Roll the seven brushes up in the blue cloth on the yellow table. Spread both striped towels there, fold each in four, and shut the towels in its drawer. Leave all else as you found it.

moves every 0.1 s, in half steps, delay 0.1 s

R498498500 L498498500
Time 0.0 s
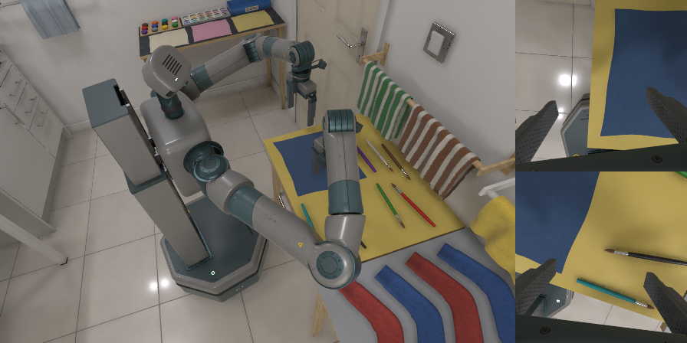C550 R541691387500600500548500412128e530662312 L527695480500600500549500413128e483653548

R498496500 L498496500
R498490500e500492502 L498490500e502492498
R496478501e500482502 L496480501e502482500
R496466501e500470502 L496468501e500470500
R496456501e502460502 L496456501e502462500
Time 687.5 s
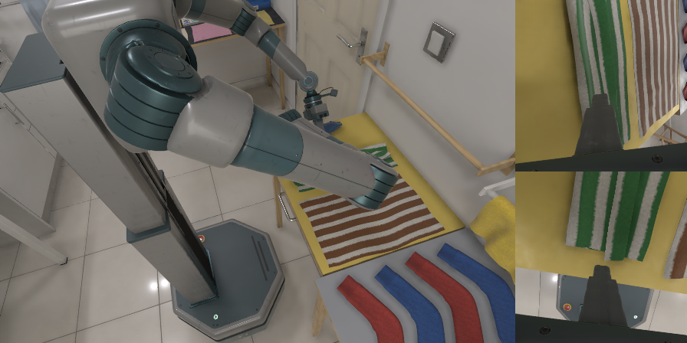C550 R511712417499600504528504404000e545621339 L547708439520574436521433429000e475609521

R493514510 L445532469e487516496
R493514508497500497500 L451532469e490518493
R496514505497500497500 L457530470e495518490
R497512503 L466524473
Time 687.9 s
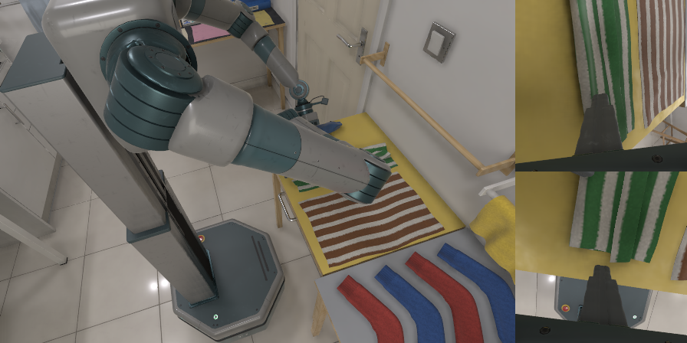C550 R510715419500600501528501404000e543622343 L538713435519574436521433429000e473611521

R497508503498500499500 L479516481
hold
hold
hold
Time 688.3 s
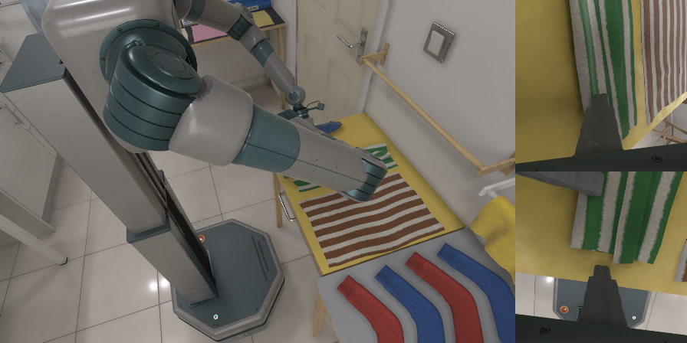C550 R509716419500600500528500404000e542623345 L535716432519574436521433429000e472612520

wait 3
R502498494 L499498496
L500498494
hold
hold
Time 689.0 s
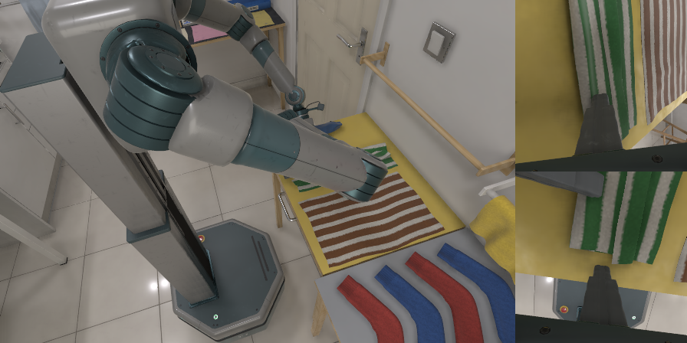C550 R510716419500600500528500404000e542623345 L535716432519574436521433429000e473613520

R499498498
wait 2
R501498490500506500514
R506498481500514500536 L499502498
R511498472500522500500 L499504498
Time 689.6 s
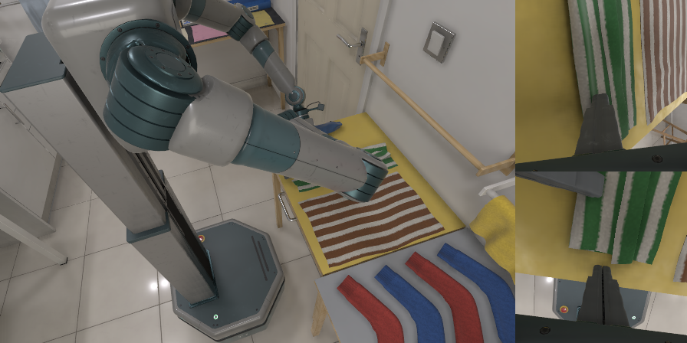C550 R510716419500600500528500404014e542623345 L535716432519574436521433429000e473613520

R512498466500526500514
R512500466500528500500 L499502498
R509500469500524500500
R506500479500518500500
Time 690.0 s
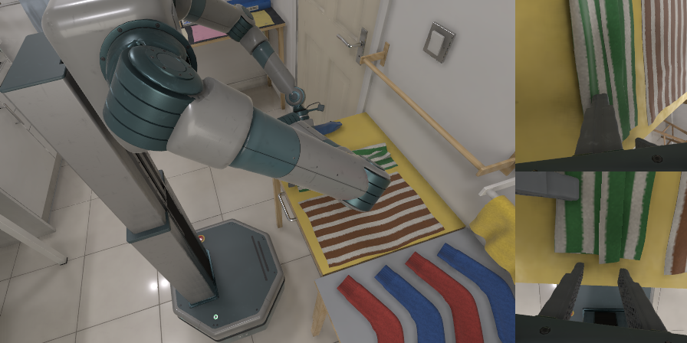C550 R512716414500600500516500401050e542624339 L535717432519574436521433429000e473613519

hold
hold
hold
hold
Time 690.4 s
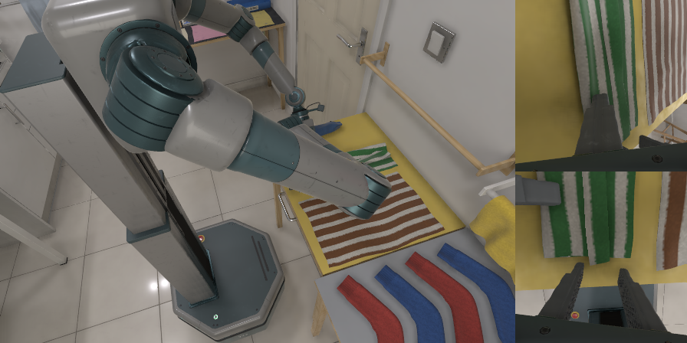C550 R513716412500600500508500400050e542625336 L535717432519574436521433429000e472613519

L499500498
hold
L499502498
L499502498
L499504498
hold
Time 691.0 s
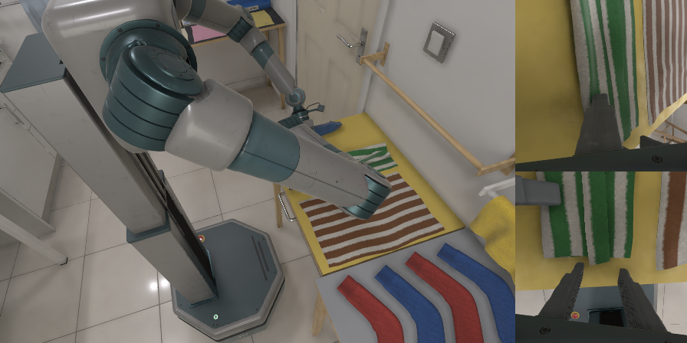C550 R513716412500600500508500400050e542625336 L535718432519574436521433429000e472614519

L498502499
L498504499
hold
hold
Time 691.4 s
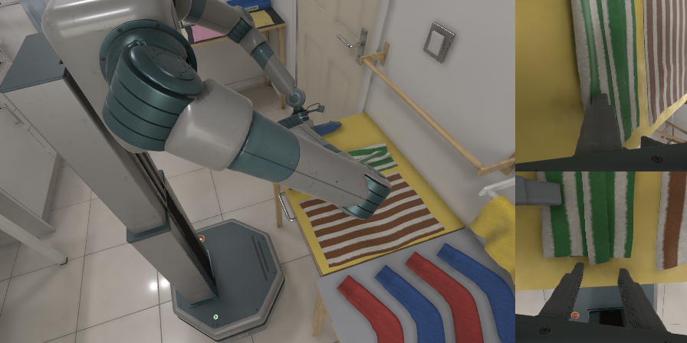C550 R513716412500600500508500400050e542625336 L535718432519574436521433429000e472614519

hold
R501502498
R501506498e503498505
R501512498
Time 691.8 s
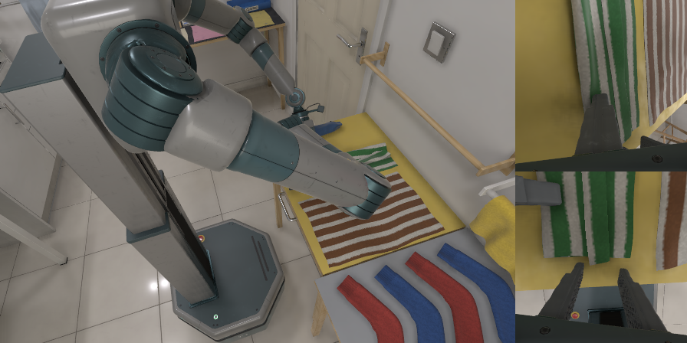C550 R513717412500600500508500400050e542625336 L535718432519574435521433429000e472615518

R501516496
R501516496
R501514496
hold
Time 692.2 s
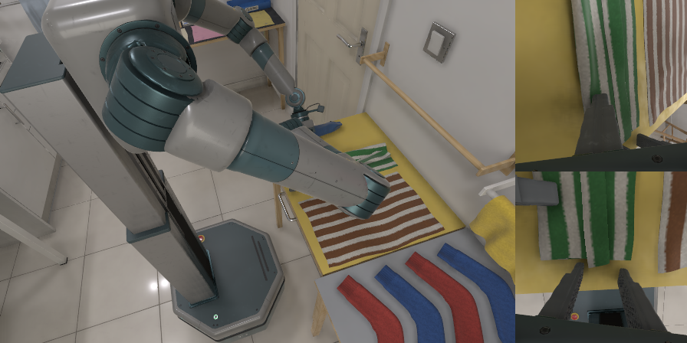C550 R513719412500600500508500400050e542626336 L535718432519574435521433429000e472615519

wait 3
R499500498
R499502496
hold
hold
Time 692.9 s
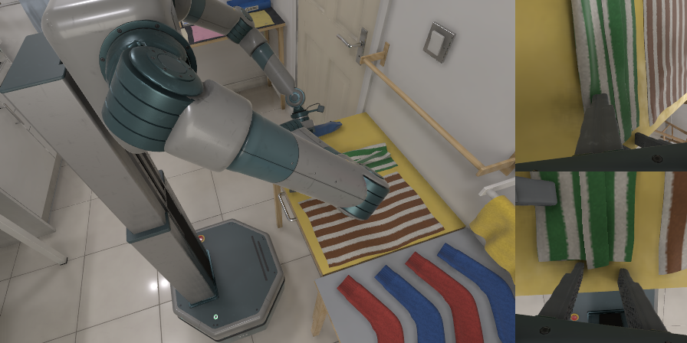C550 R513720412500600500508500400050e541626336 L535718432519574435521433429000e472615519

R500500492
R502500488
R502500486
R503500484
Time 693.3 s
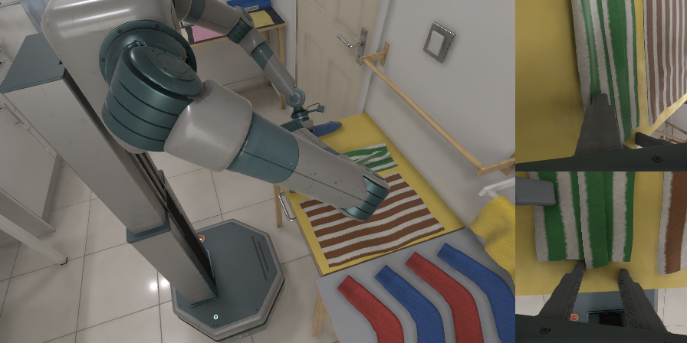C550 R513720411500600500508500400051e541626336 L535718432519574435521433429000e472615519

R504498487
R504494487
R504490487
R504488487
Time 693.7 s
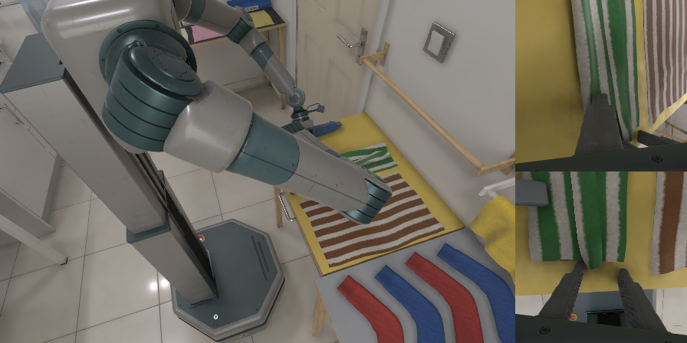C550 R514720409500600500508500400050e542626333 L535718432519574435521433429000e472615519

R504488487
R506488487
R508488486
R510490486
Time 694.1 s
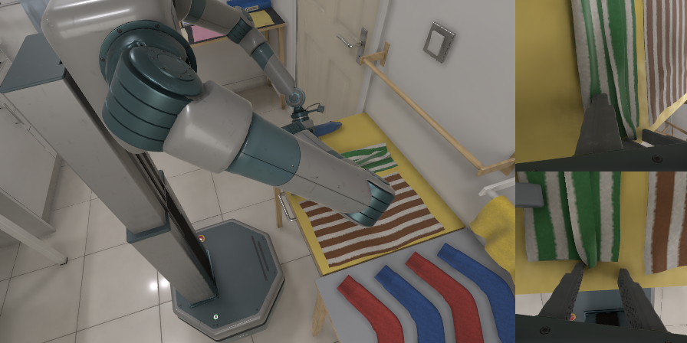C550 R515718407500600500508500400050e543625332 L535718432519574435521433429000e472615519

R513490485
R512492487
R509494490
R504496493
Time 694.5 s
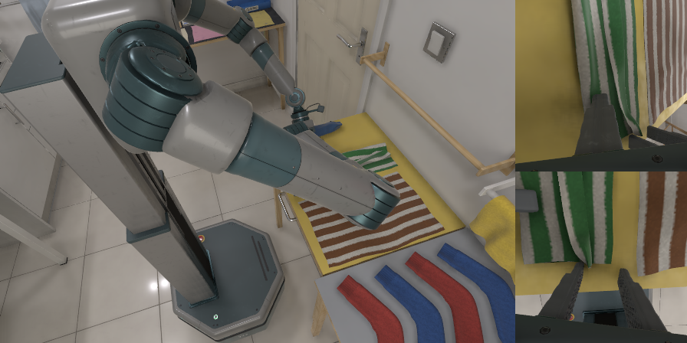C550 R517717405500600500508500400050e544624329 L535718432519574435521433429000e472615519

hold
hold
hold
R504496495e506492500
R507496490e508488494
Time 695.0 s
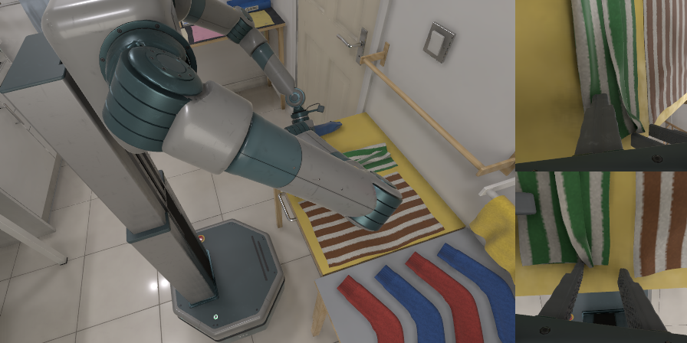C550 R517717405500600500508500400050e544623329 L535718432519574435521433429000e472615519

R513494485
R514496481
R515496479
R513500479
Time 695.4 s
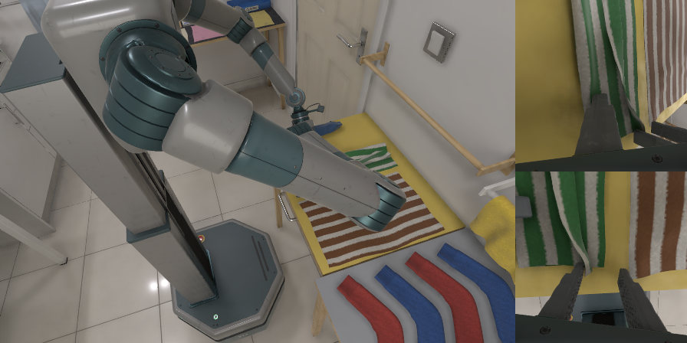C550 R519716403500600500508500400050e545622327 L535718432519574435521433429000e472615518

R511502478
R511506478
R508508480
R506508481
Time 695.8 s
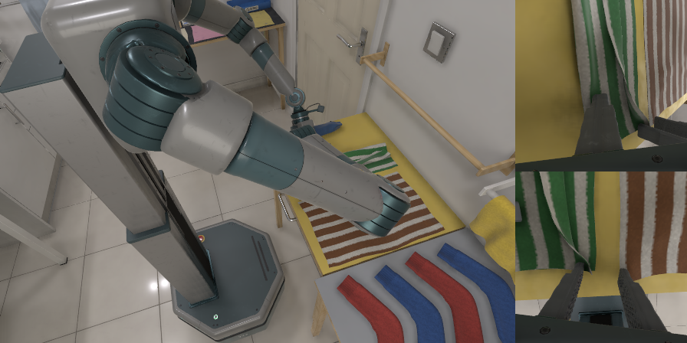C550 R521716400500600500508500400050e546621324 L535718432519574435521433429000e472615518

R503506484
hold
hold
hold
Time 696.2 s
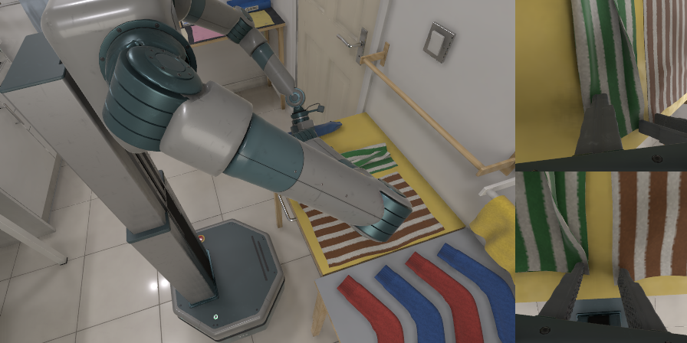C550 R522718397500600500508500400050e545621322 L535718432519574435521433429000e472615518

hold
hold
hold
R509498505
R517498512
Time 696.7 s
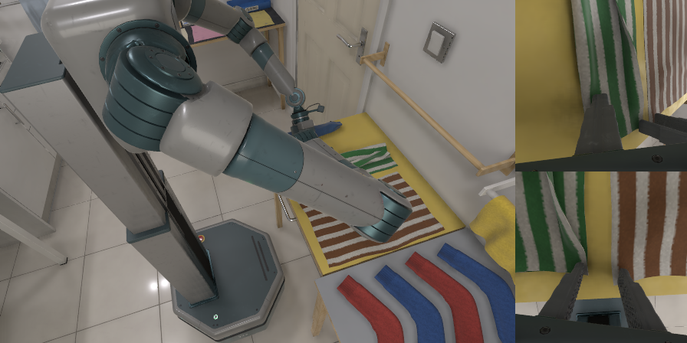C550 R522718397500600500508500400050e545621321 L535718432519574435521433429000e472615518

R526496516
R530496519
R530496519e511488518
R532498518e511488520
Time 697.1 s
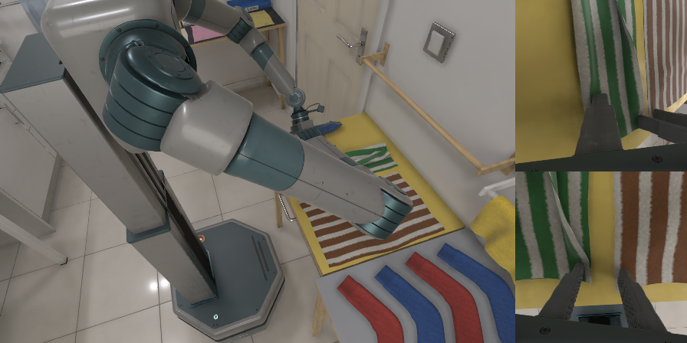C550 R525717400500600500508500400050e546620323 L535718432519574436521433429000e472615518

R537498517e511486518
R545498516e510486516
R552498516e511486514
R554498514e511486514
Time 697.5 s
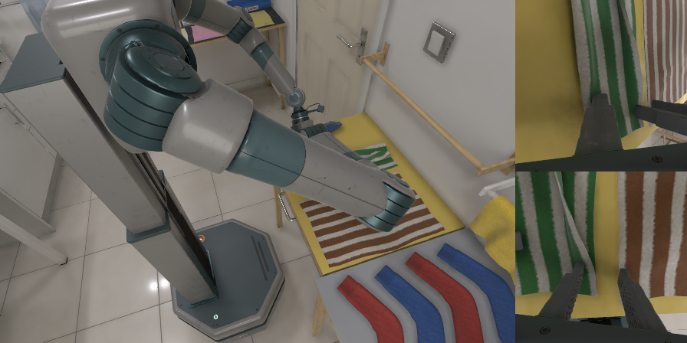C550 R531717403500600500508500400050e548618326 L535718432519574435521433429000e472615518

R554498514e510486516
R554498514e510486516
R554498514
R554498514501500498500
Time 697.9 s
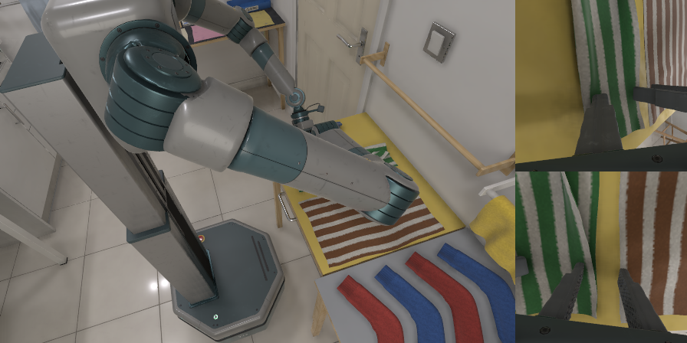C550 R539717405500600500508500400050e549616328 L535718432519574435521433429000e472615518

R554498514
R554498514
R554498514
R554498514
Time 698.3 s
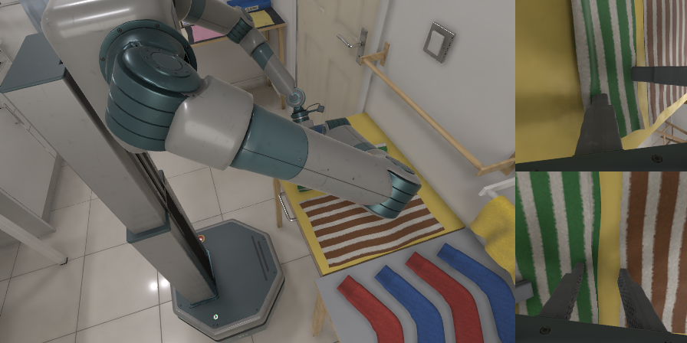C550 R549717408500600500508500400050e551614331 L535718432519574435521433429000e472615519

R556498515
R554498514e507488525
R554498514e506488527
R554498514e506488529
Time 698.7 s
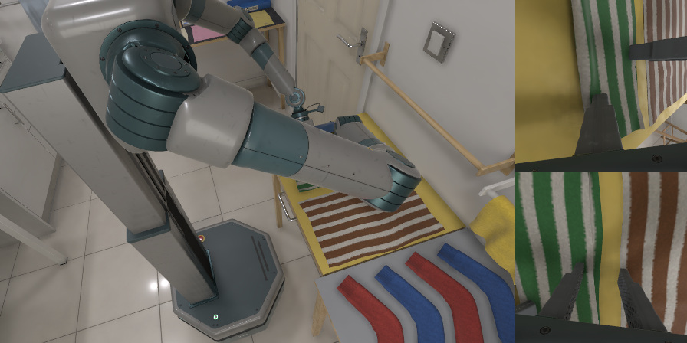C550 R556717410500600500508500400050e551613334 L535718432519574435521433429000e472615519

R554498514
R554498514
R554498514
R552498514
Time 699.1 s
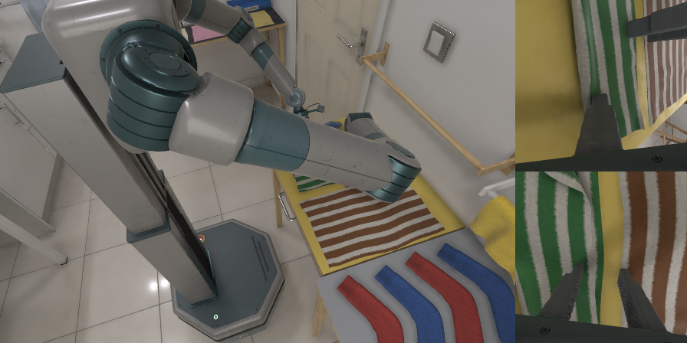C550 R565717413500600500508500400050e552612338 L535718432519574435521433429000e472615519

R539496510
hold
hold
hold
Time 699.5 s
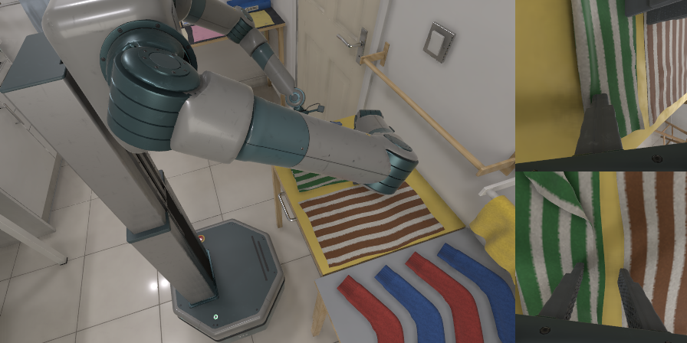C550 R572717415500600500508500400050e552611341 L535718432519574435521433429000e472615519

hold
hold
R515498505502494492496
R530498511503490484493
R545498518504486478500
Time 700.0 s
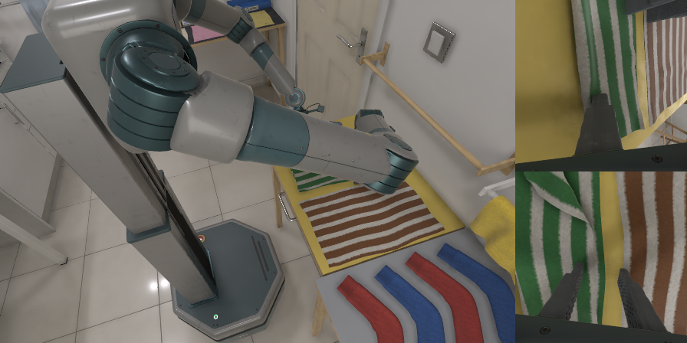C550 R572717415501600500508500400046e552611341 L535718432519574435521433429000e472615519

R549498519505486476496
R551496519506484475500e502492515
R551496519506484475496e502492515
R551496519504484472500
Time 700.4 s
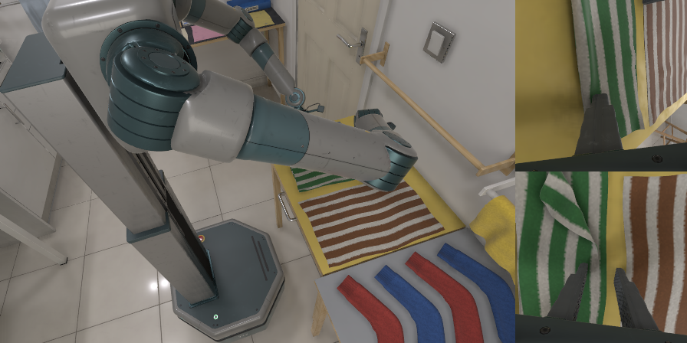C550 R580717418512599503516501401039e552610343 L535718432519574435521433429000e472615519

R551496519504484474497
R550496521506484475500
R551496519506486475500
R549496517505490476500
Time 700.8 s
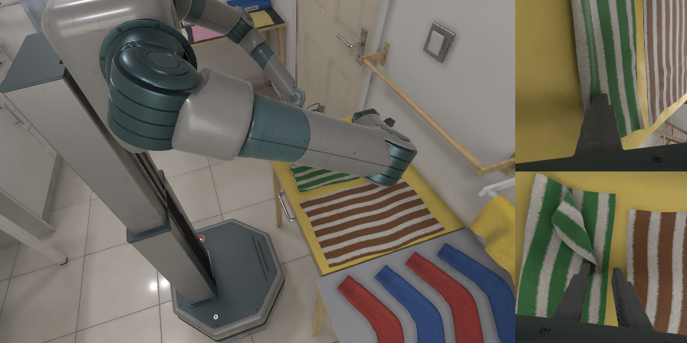C550 R589717422527596508526500403032e552610345 L535718432519574435521433429000e472615518

R546496514504494480500
R545496511505498485500
R543496511504500487500
R542496513504500487500e496502522
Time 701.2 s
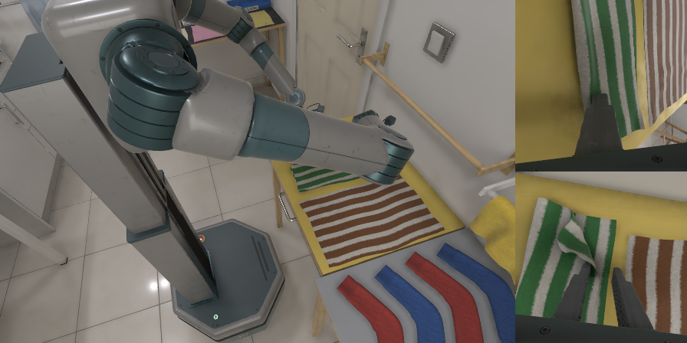C550 R595717424536593510529500404032e551610346 L535718432519574435521433429000e472615518

R542496513504500487500e495502524
R542496513504500487500e494502525
R543496509504500487500
R543496511504500487500
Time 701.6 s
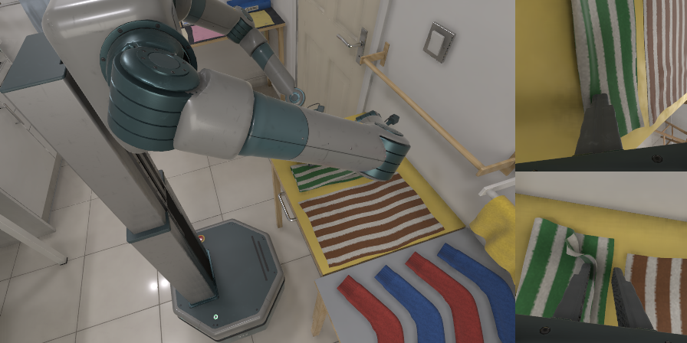C550 R602716426542590512529500404032e550611349 L535718432519574435521433429000e472615519

R543498511504500487500
R542496513504500487500
R543496511504500487500
R543496511504500487500
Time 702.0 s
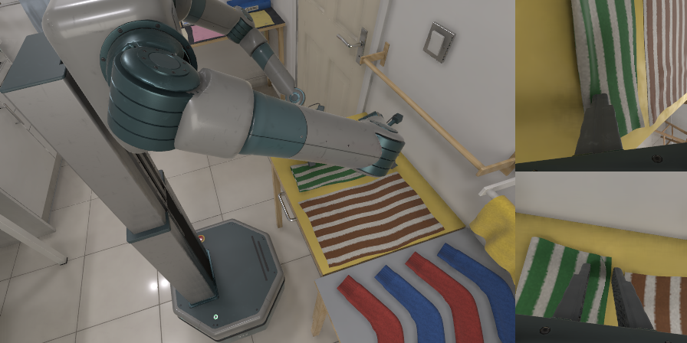C550 R609716428548587514529500404032e549612353 L535718432519574435521433429000e472615519

R539496510503500489500
R529496507503500490500
hold
hold
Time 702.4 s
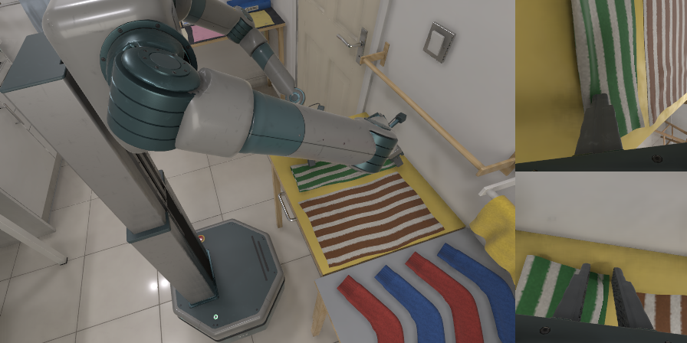C550 R615716430553583516529500404032e547613356 L535718432519574435521433429000e472615519

hold
hold
R495482496 L496486501
R491468495 L494470505
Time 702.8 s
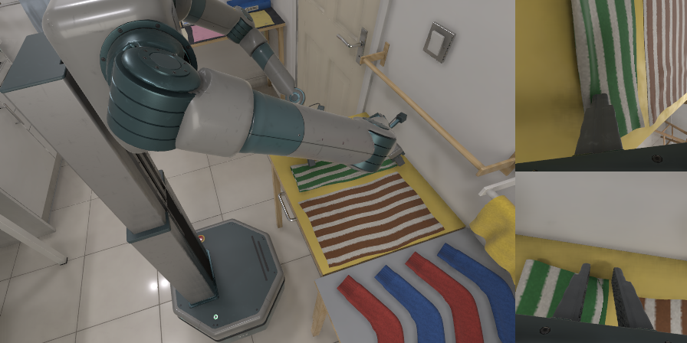C550 R616716431554583516529500404032e547613357 L535718432519574435521433429000e472615519

R489462488e523476473 L494454498506500502500
R489466482500500500504 L493448489510500503514
R489472474 L490446472513500504508
R491476468 L485448458517500505507
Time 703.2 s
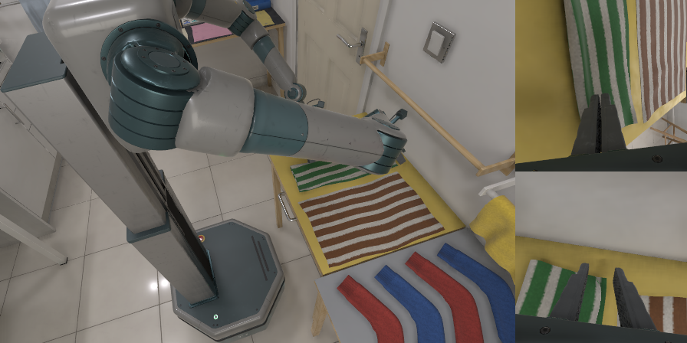C550 R615711429554582516529500404036e550610352 L534712432519576438521435427014e474609521

R493476462501500502500 L482450442519500506500
R492476456 L482454430523500507504
R493478448 L479460416525498508500
R495480442499500502500 L482466407527498506505e558520440
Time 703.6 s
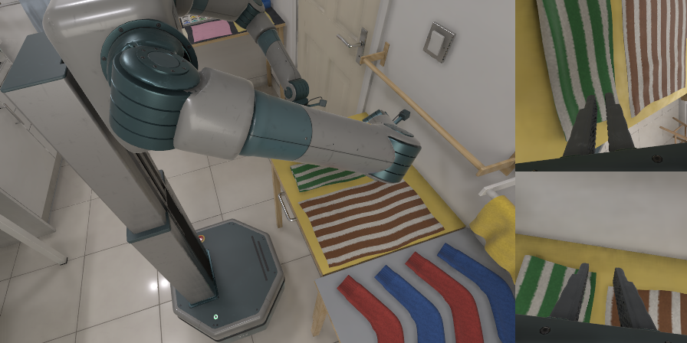C550 R614707424553583516529500404036e553608345 L532705423516583446523444421014e481603520

R498484439 L483472397527498506500
R501486435499500502504e514482446 L485478391529500507505
R501490434 L485484385531500507500
R502492432499500502500 L483490382531500507505
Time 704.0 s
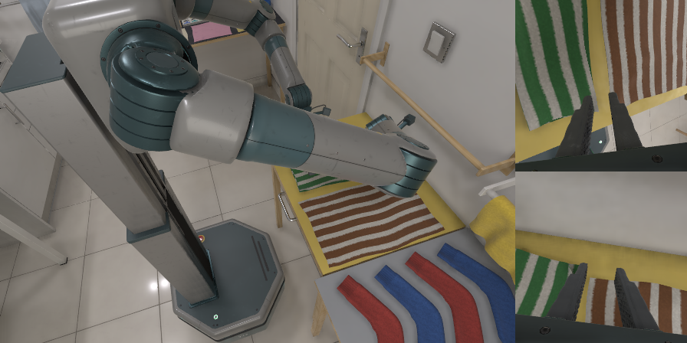C550 R614705415553583516529500404040e555606335 L529701408512590459526457413023e491607510

R502496432 L484496380531500507500e590522354
R504496432499500502500 L487500383531498507505
R505500435 L492506387531500507500
R506502437499500502500 L493510391529500509504
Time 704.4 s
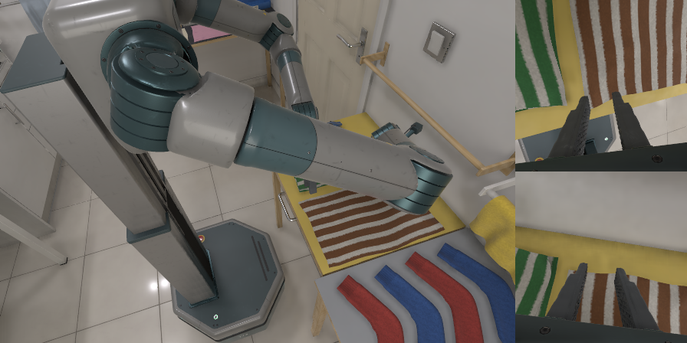C550 R615705404552584516529500404040e557603326 L528700389508596474528473408033e504611489

R507504442e501490463 L498516397529500509500
R509504444499500502504 L499518406527500508500
R509504450 L505520416524500505500e527502356
R507506456 L508522425522500504505e518500370
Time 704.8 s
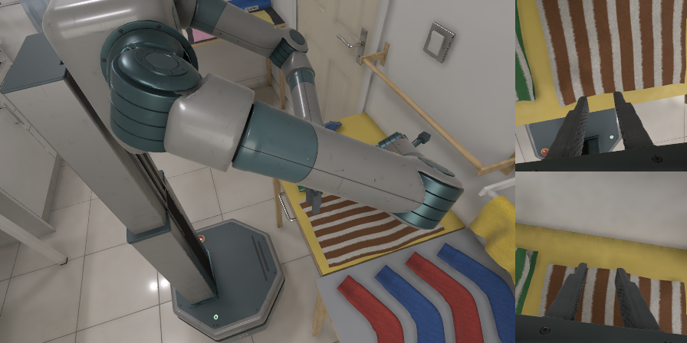C550 R617705395551584516529500404044e557602318 L528703373503599489528489405037e513613464

R505506464500500500497 L511522436518500503500
R505506470 L511520449515500505500
R502504480 L508512467
hold
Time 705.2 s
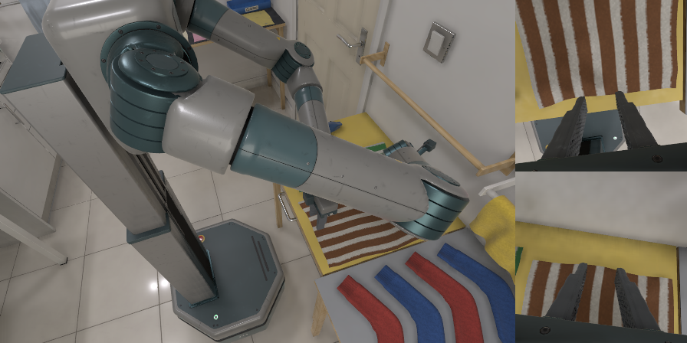C550 R618707389551584516529501404041e557602314 L530707363500600499529499404042e516613445

hold
hold
hold
L498498499
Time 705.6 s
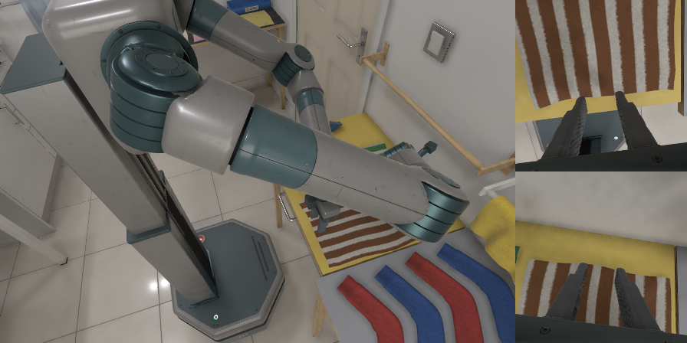C550 R618707388551584516529501404041e556602313 L530707362500600501529501404042e515613441

hold
hold
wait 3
R498496501
R497496503 L496500505
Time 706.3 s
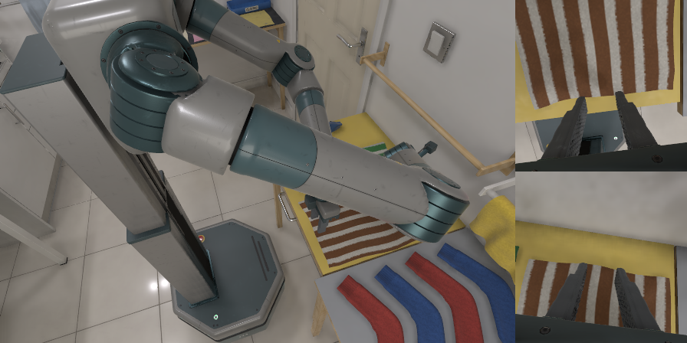C550 R618707388551584516529501404041e556602313 L530707362500600501529501404042e515613441

R496496505
hold
hold
hold
